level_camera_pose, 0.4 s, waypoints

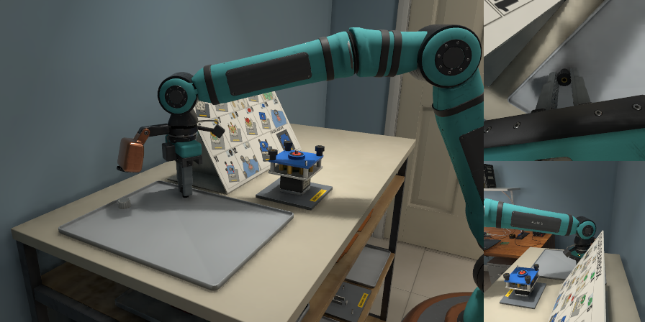R -134 374 905, 0 100 0, 48 0 -88, 20. Base. Camera 399, 0 32 95, 100 0 0
R466593476500600500548500412020 B500500500

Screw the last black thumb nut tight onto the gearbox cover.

R468586476500600500557500418000 B501500500
